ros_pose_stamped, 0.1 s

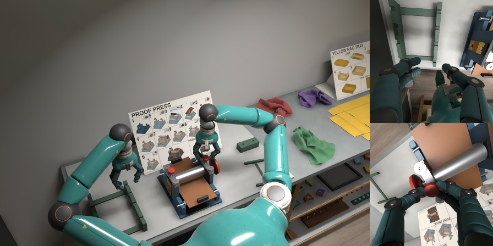R 429 -179 180, 0 0 -100, 57 82 0, 20, tips 0 -20 145, 12 18 146, -12 17 146. L 448 167 222, -1 1 -100, -12 -99 -1, 42, tips 0 30 145, 12 -29 147, -12 -29 147. Base. Camera -372 443 1177, 65 -42 -63, -54 -84 0
right_pose: {position: {x: 0.4289, y: -0.1785, z: 0.1803}, orientation: {x: 0.296, y: 0.955, z: 0.001, w: 0.001}}
right_gripper: {position: 0.0200}
right_thumb: {thumb_x: 0.0000, thumb_y: -0.0197, thumb_z: 0.1450}
right_index: {index_x: 0.0115, index_y: 0.0177, index_z: 0.1463}
right_middle: {middle_x: -0.0115, middle_y: 0.0171, middle_z: 0.1460}
left_pose: {position: {x: 0.4480, y: 0.1674, z: 0.2216}, orientation: {x: -0.998, y: 0.058, z: 0.004, w: 0.003}}
left_gripper: {position: 0.0420}
left_thumb: {thumb_x: 0.0000, thumb_y: 0.0301, thumb_z: 0.1454}
left_index: {index_x: 0.0115, index_y: -0.0292, index_z: 0.1470}
left_middle: {middle_x: -0.0115, middle_y: -0.0288, middle_z: 0.1468}
base: {forward: 0.0000, left: 0.0000, turn_left: 0.000}

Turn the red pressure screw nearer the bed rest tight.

right_pose: {position: {x: 0.4281, y: -0.1774, z: 0.1803}, orientation: {x: 0.484, y: 0.875, z: 0.001, w: 0.005}}
right_gripper: {position: 0.0050}
right_thumb: {thumb_x: 0.0000, thumb_y: 0.0023, thumb_z: 0.1350}
right_index: {index_x: 0.0115, index_y: 0.0007, index_z: 0.1393}
right_middle: {middle_x: -0.0115, middle_y: 0.0011, middle_z: 0.1400}
left_pose: {position: {x: 0.4480, y: 0.1675, z: 0.2213}, orientation: {x: -0.998, y: 0.058, z: 0.004, w: 0.003}}
left_index: {index_x: 0.0115, index_y: -0.0291, index_z: 0.1470}
base: {forward: 0.0001, left: 0.0000, turn_left: 0.000}
